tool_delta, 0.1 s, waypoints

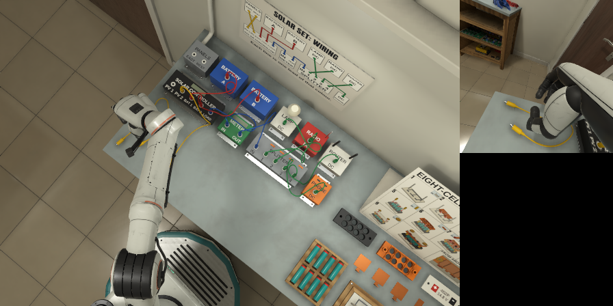R -328 1337 310, -20 97 -12, -66 -5 75, 10, tips 24 44 154, 25 89 156, 9 61 105, -14 57 93, -30 55 84. Base. Camera 1404, 1 99 16, 100 -1 0

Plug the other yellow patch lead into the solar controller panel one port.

R503500520505513499501t501500500i499500500m500500500r500500500l500500500 B500500500
